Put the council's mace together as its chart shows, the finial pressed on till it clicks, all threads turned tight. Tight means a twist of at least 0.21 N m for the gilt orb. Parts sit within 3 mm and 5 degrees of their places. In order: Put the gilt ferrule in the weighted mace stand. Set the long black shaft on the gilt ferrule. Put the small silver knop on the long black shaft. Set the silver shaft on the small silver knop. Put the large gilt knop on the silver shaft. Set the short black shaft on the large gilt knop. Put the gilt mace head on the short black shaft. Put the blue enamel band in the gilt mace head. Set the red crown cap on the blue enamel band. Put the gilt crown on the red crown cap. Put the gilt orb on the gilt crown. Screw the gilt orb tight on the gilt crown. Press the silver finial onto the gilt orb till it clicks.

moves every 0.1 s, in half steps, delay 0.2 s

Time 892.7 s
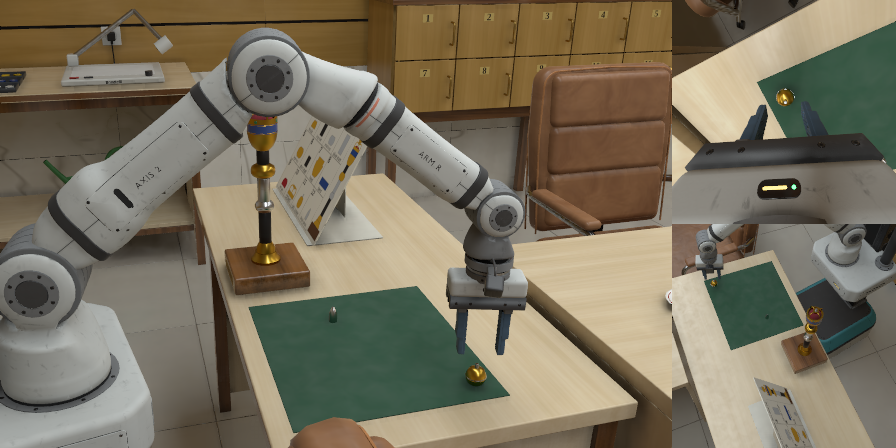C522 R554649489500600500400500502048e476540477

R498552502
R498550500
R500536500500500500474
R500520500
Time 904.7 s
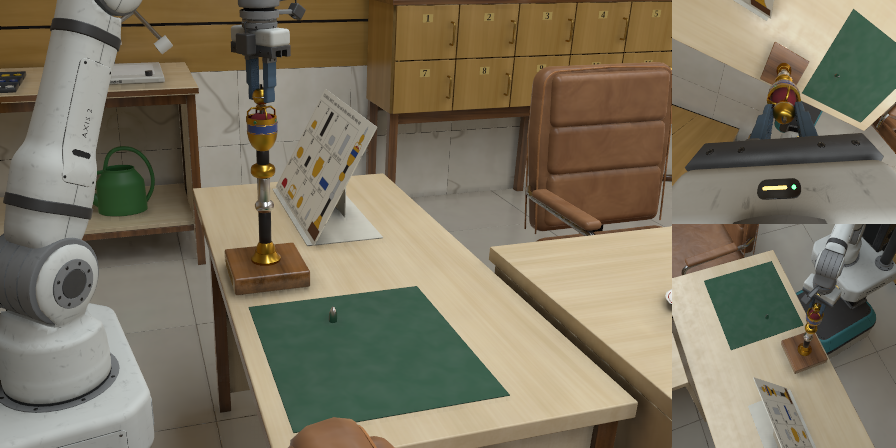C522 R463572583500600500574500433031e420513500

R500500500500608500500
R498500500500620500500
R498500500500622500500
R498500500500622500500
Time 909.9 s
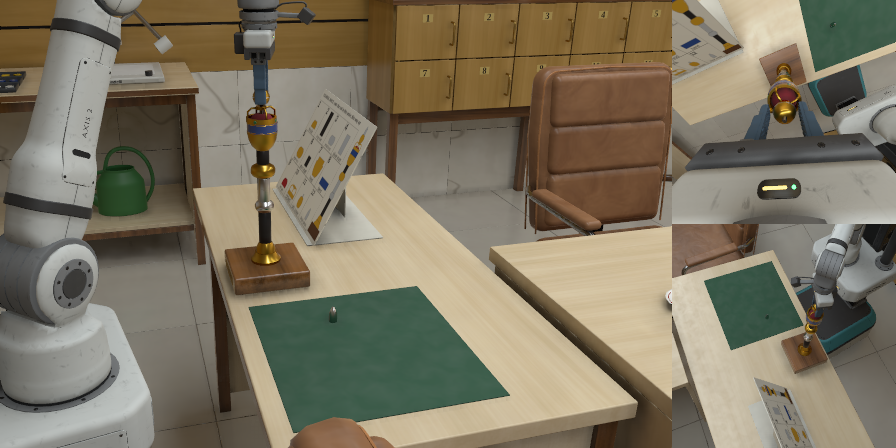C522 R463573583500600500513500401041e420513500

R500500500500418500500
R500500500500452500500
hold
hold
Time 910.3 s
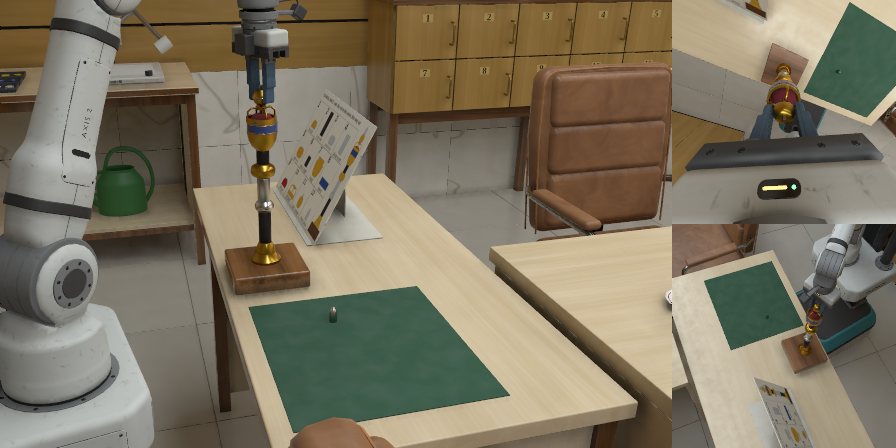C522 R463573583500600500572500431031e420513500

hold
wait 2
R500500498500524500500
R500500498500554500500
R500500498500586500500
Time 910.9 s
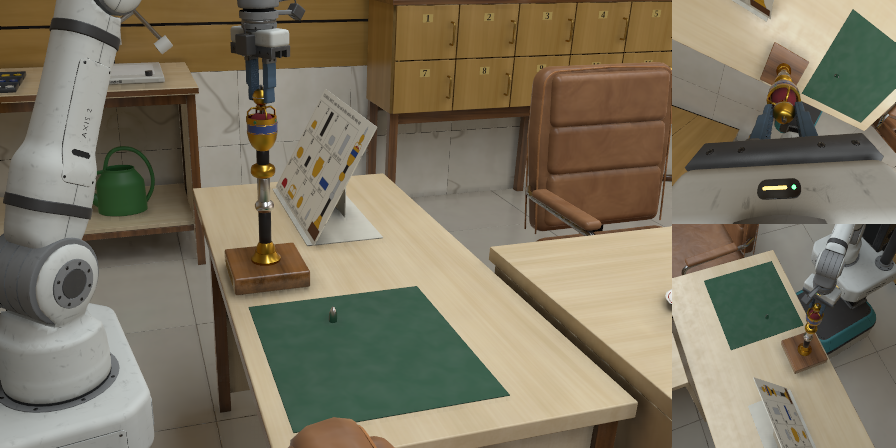C522 R463573583500600500575500433031e420513500

R500500500500610500500
R500500500500620500500
R500500500500622500500
R500500500500622500500
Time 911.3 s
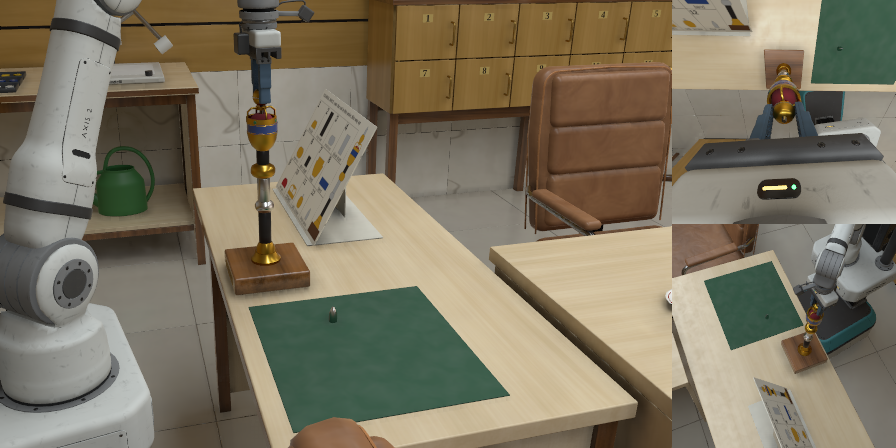C522 R463573583500600500528500404031e420513500

R500500500500622500500
R500500502500622500500
R500500502500622498500
R500500502500622498500
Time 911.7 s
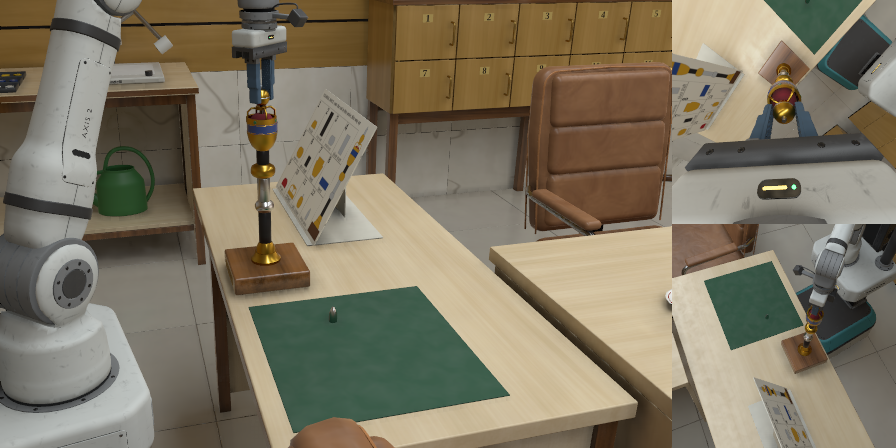C522 R463573583500600500444500417031e420513500

R500500502502622498500
R502500502502622498500
R502500502502622498500
R502500502500624498500
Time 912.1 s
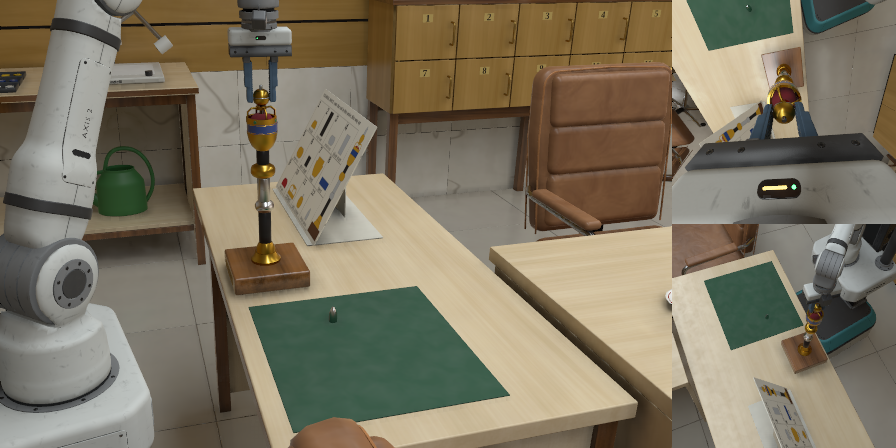C522 R463573583500600499400500491031e420513500

R502500502500624498500
R502500502500622498500
R502500502500622498500
R504500501500622498500
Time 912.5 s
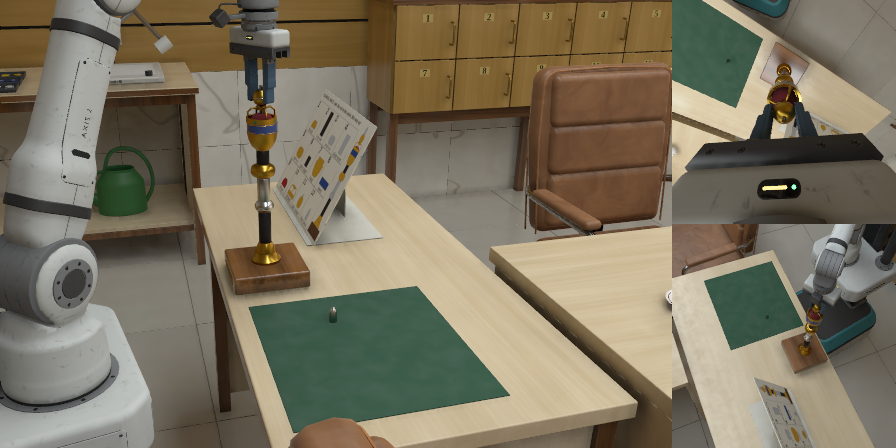C522 R463573583499600500430500571031e420513500

R504500501500622498500
R504500501500622498500
R504500501500622500500
R502500498500622500500
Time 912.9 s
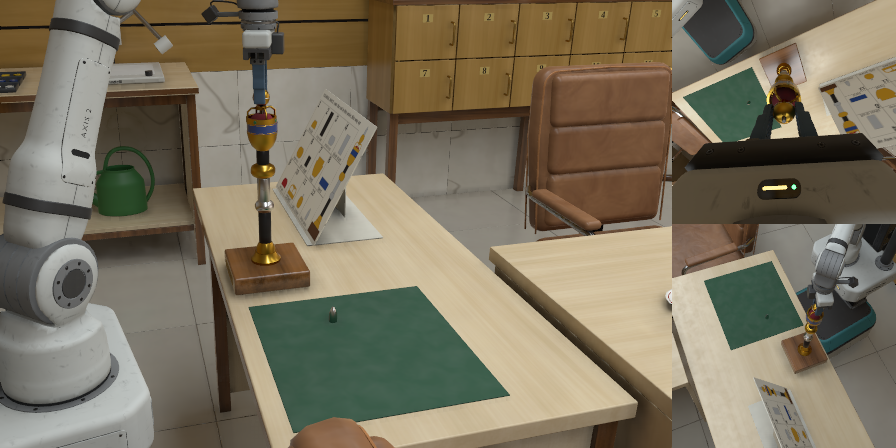C522 R463573583500600500510500599031e420513500

R502500498500622498500
R502500498500624498500
R502500498500620500500
R502500498500604500500
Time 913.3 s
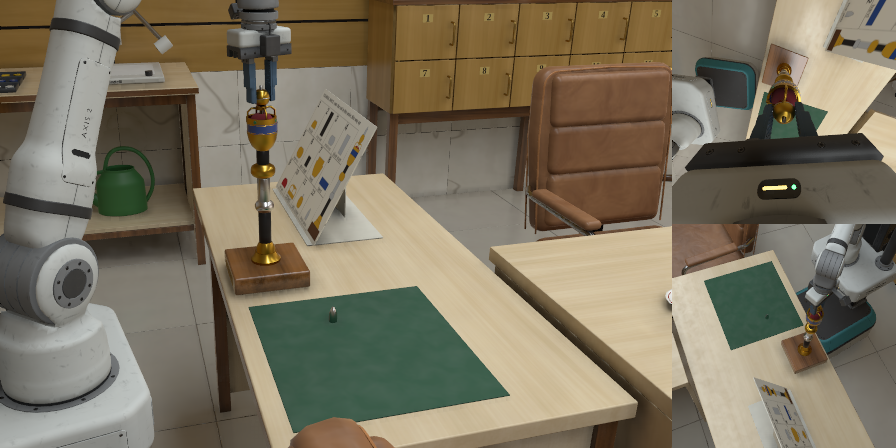C522 R463573583500600500583500556031e420513500

R502500498500578500510
R500500498500524500500
R500500498500466500500
R500500500500418500500
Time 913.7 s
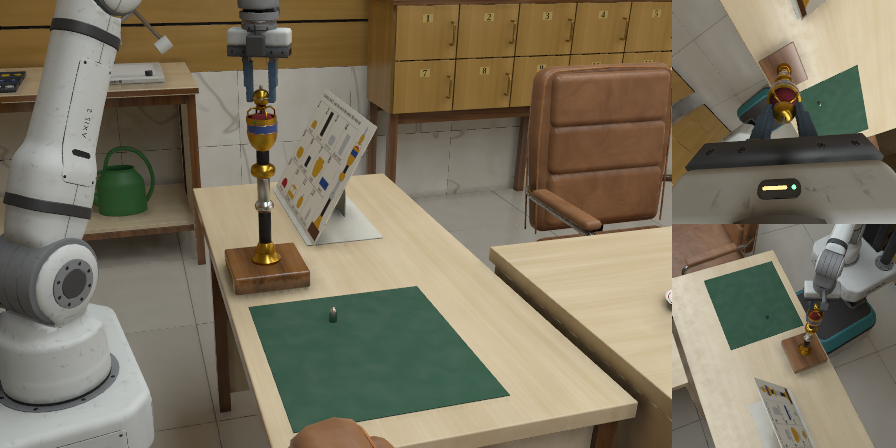C522 R463573583500600500599500485031e420513500

R500500500500392500500
R500500500500380500500
R500500500500378500500
R500498500500378500500
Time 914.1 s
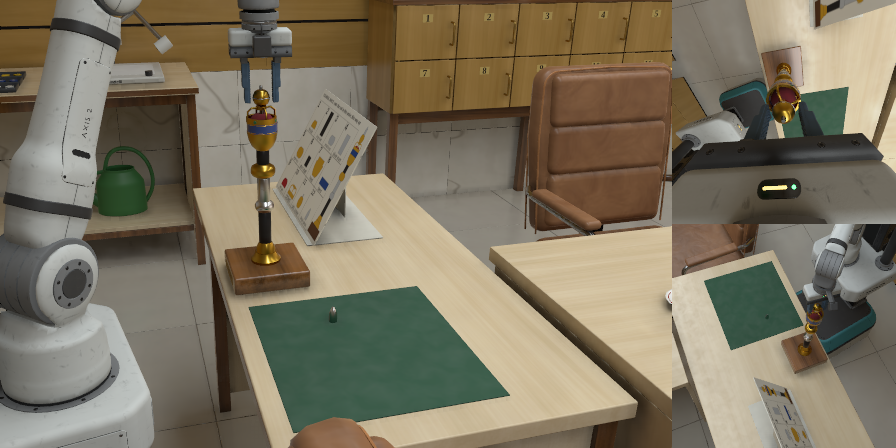C522 R463573583500600500595500531041e420513500

R500500500500378500500
R500500500500378500500
R500500500500378500500
R500498500500378500500
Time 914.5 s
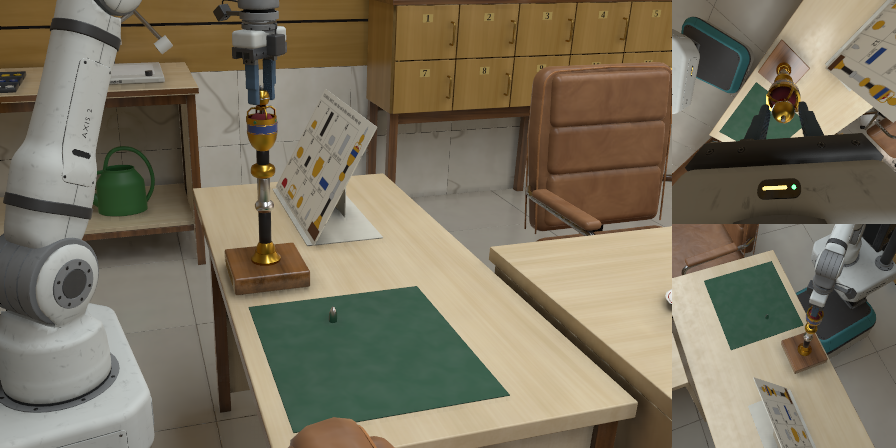C522 R463573583500600500536500593041e420513500

R500498500500378500500
R500500500498378500500
R500500500498378500500
R500500500500378500500
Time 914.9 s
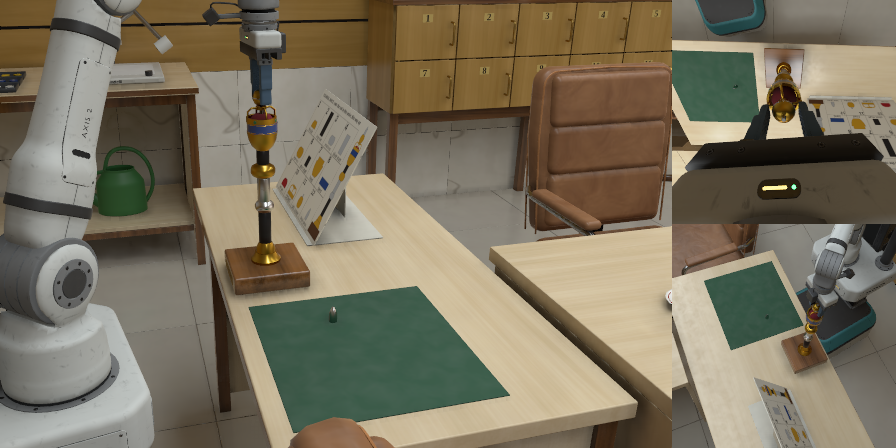C522 R463573583500600500451499587041e420513500

R500500498500378500500
R498500498500378500500
R500500500500378500500
R500498500500378500500
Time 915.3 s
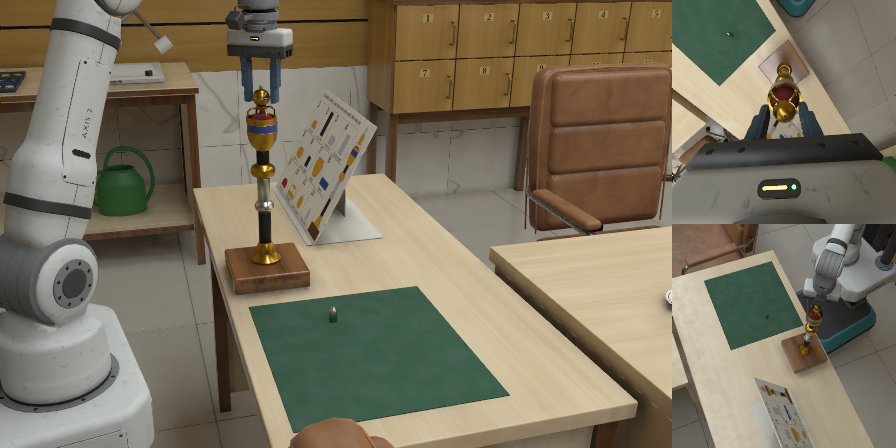C522 R463573583500600500402500518041e420513500

R500500500500378500500
R500500500500378500500
R500500500500378500500
R500498500500378500500
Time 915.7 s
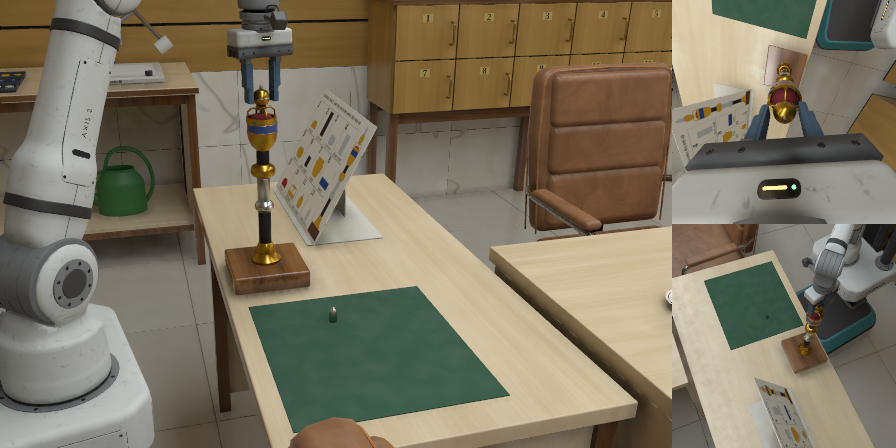C522 R463573583500600500424500435041e420513500

R500500500500378500500
R500500500500378500500
R500500500500380500479
R500500500500396500500
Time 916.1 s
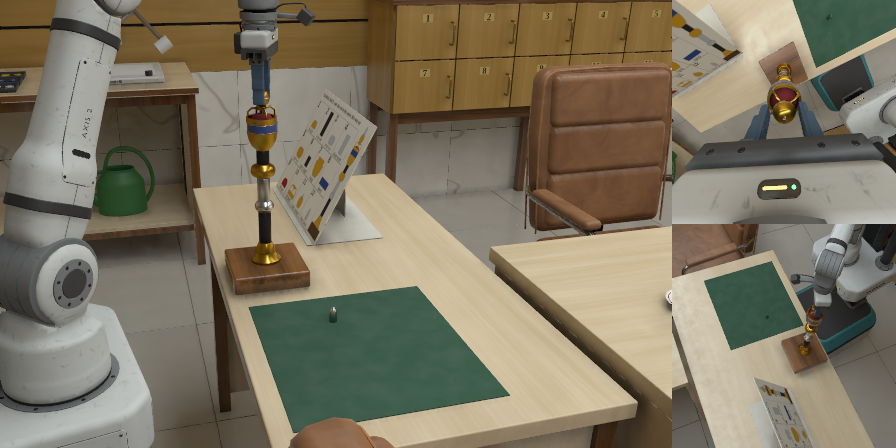C522 R463573583500600500501500400041e420513500

R500500500500418500500
R500500500500452500500
hold
hold
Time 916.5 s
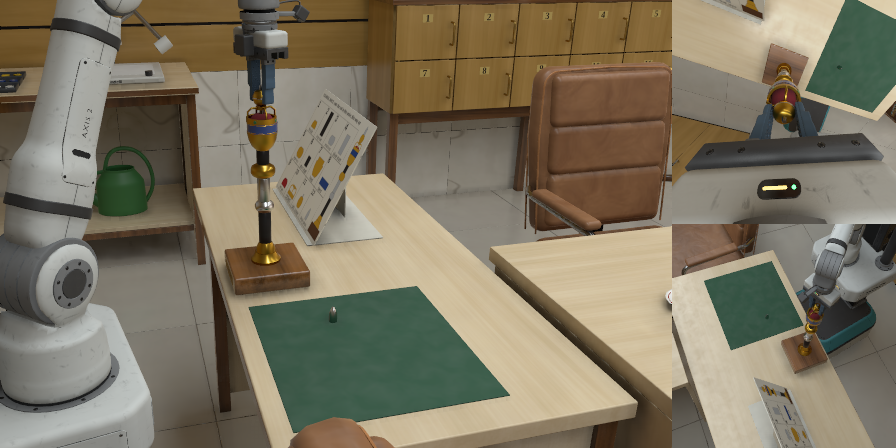C522 R463573583500600500569500428031e420513500

R500500498500500500500
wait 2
R500500498500524500500
R500500498500554500500
R500500498500586500500
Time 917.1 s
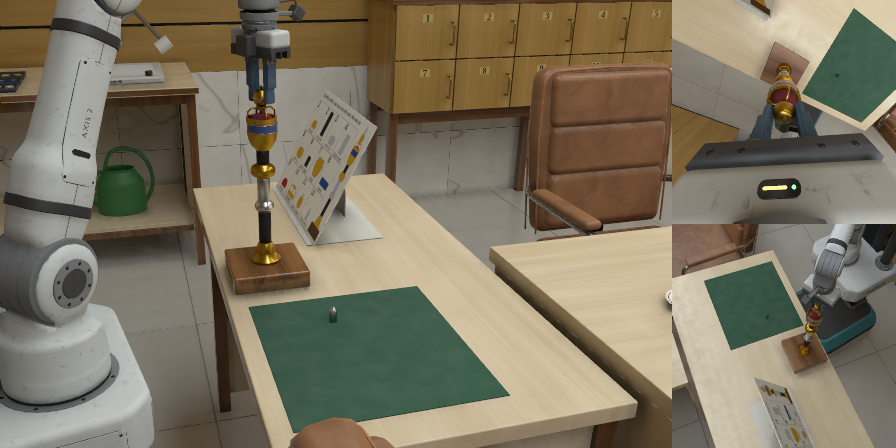C522 R463573583500600500575500433031e420513500

R500500500500608500500
R500500500500620500500
R500500500500622500500
R500500500500622500500
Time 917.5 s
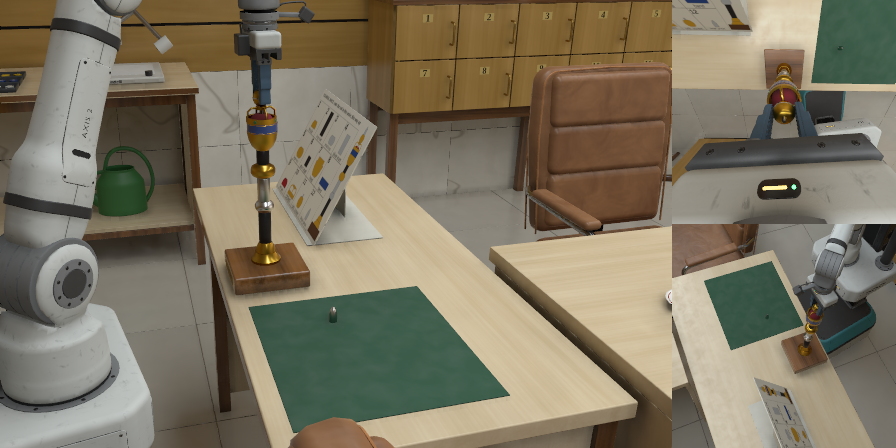C522 R463573583500600500528500404031e420513500

R500500500500622500500
R500500502500622500500
R500500502500622500500
R500500502500622500500
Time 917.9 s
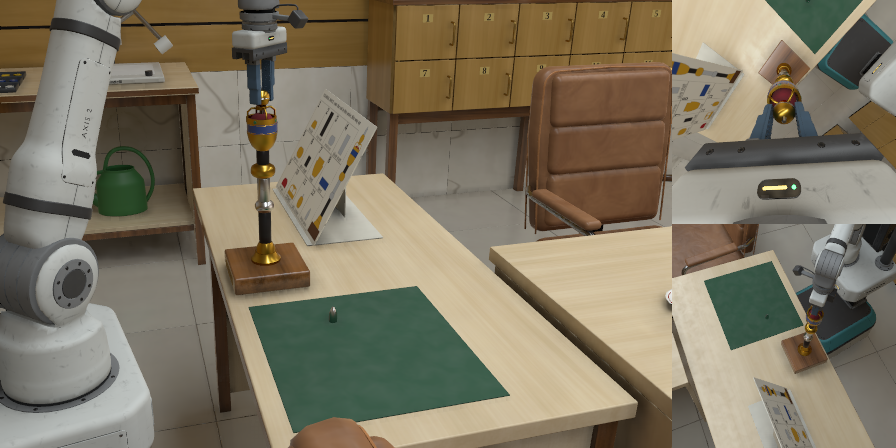C522 R463573583500600500444500417031e420513500

R500500502500624500500
R500500502500624500500
R502500502500622500500
R502500502500622498500
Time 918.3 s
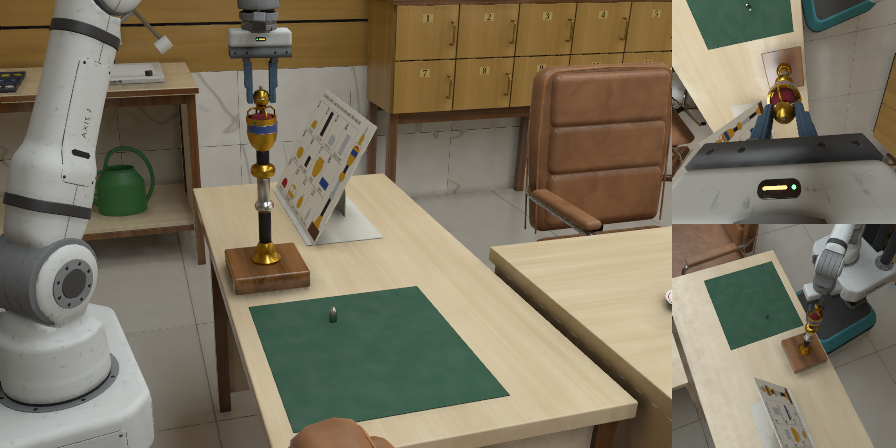C522 R463573583500600500400500491031e420513500

R502500502500622498500
R502500502500622498500
R503500503500622498500
R504500501500622498500
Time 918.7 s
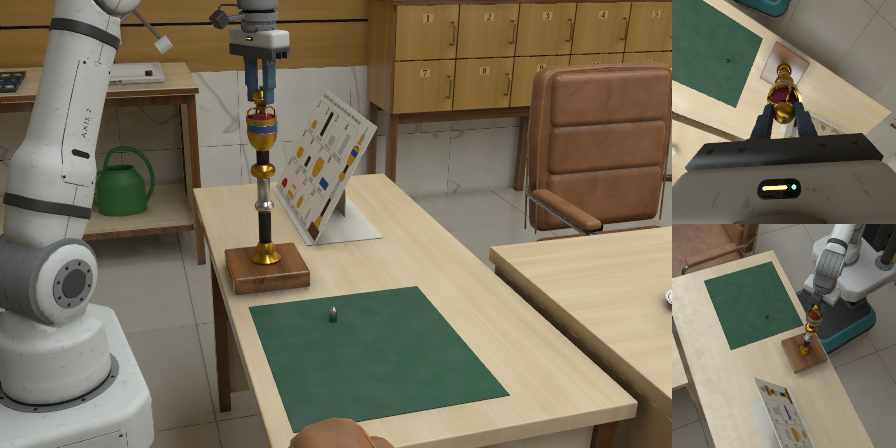C522 R463573583500600500430500571031e420513500

R504500501500622500500
R504500501500624500500
R504500501500624498500
R504500499500622498500
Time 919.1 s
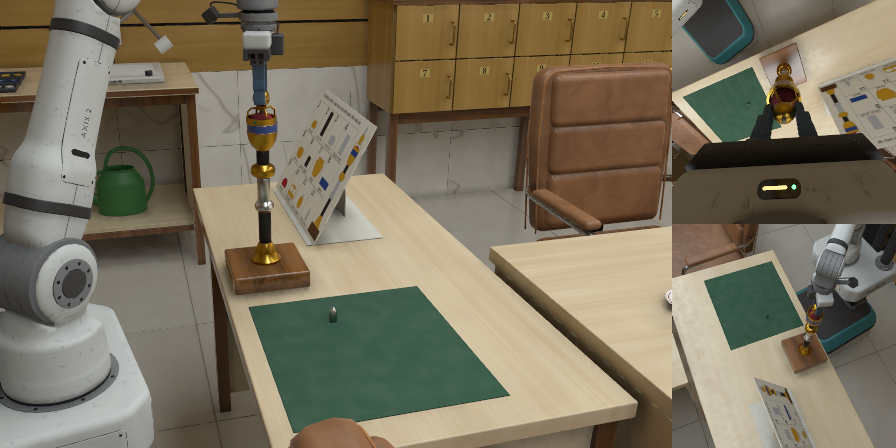C522 R463573583500600500510500599031e420513500

R502500498500622498500
R502500498500622498500
R502500498500620498500
R502500498500604498500
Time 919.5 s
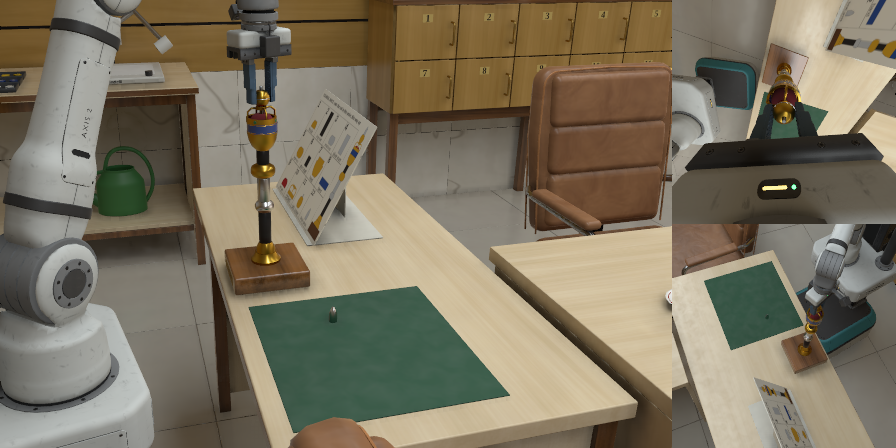C522 R463573583500600500583500555031e420513500

R502500498500578498510
R500500498500524498500
R500500498500468500500
R500500498500422500500
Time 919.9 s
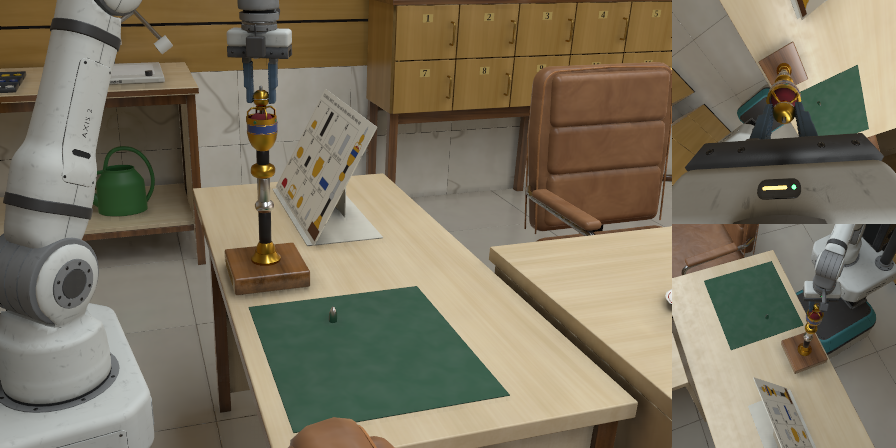C522 R463573583500600500599501485031e420513500

R500500500500396500500
R500498500500386498500
R500498500500382500500
R500500500498382500500
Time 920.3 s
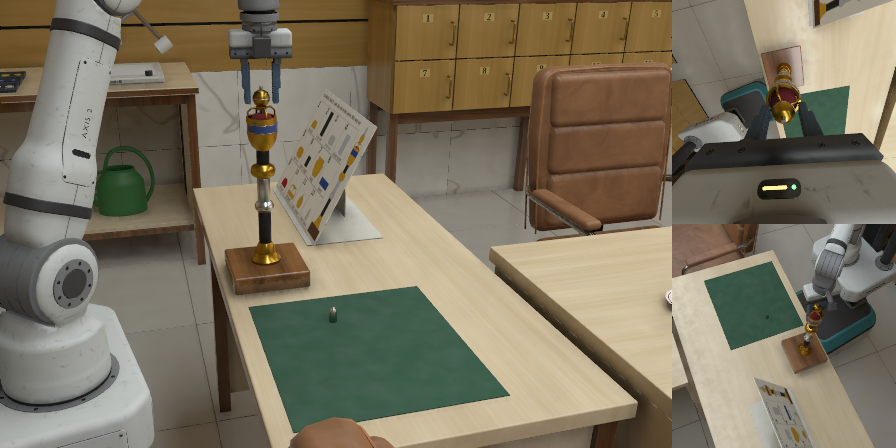C522 R463574583499600500596500529041e420513500

R500500500498382500500
R500500500500382500500
R500500500500382500500
R500500500500384500500
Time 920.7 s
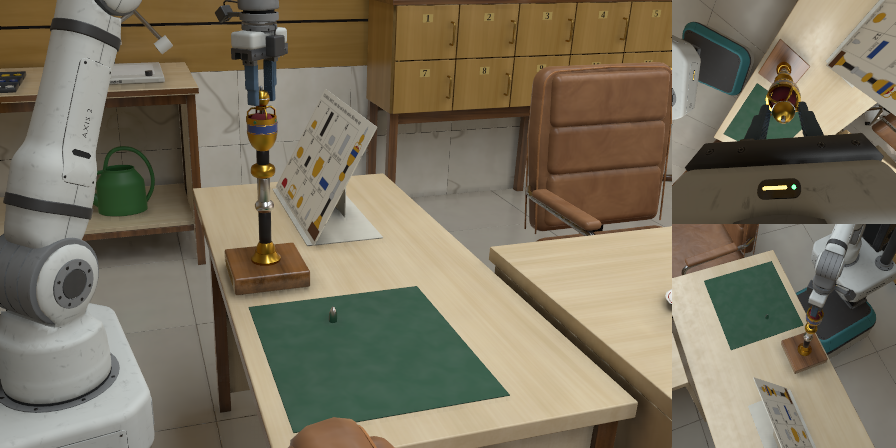C522 R463574583500600500541500591041e420513500

R500500500500384500500
R500498500500382500500
R500500500498382500500
R500500500498382500500
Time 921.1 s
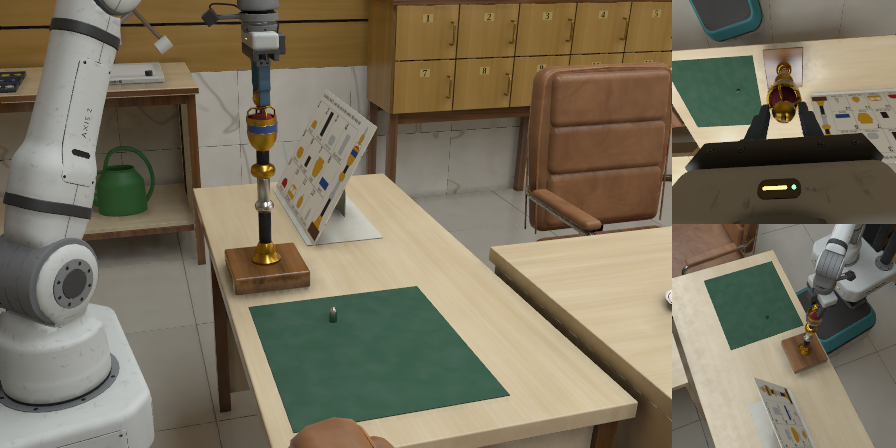C522 R463574583500600500459500591041e420513500

R500500500500382500500
R500498500500384500500
R498498500500384500500
R498500500498382500500
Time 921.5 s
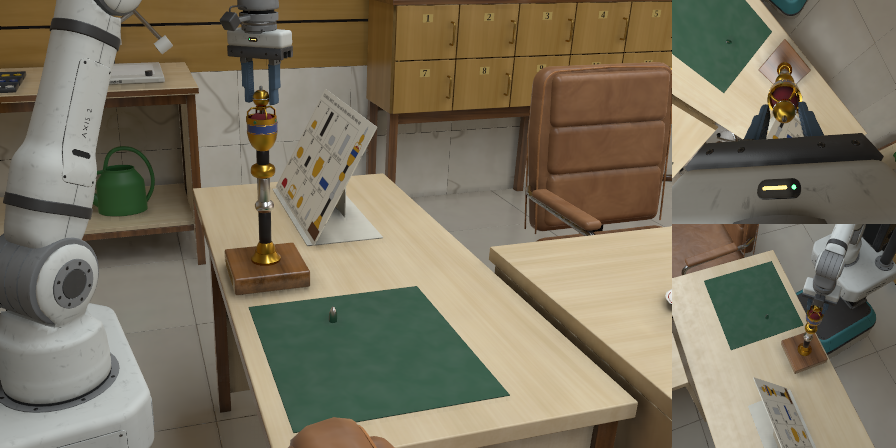C522 R463574583500600500404500529041e420513500

R500500500498382500500
R500500500500382500500
R500500500500382500500
R500500498500384500500
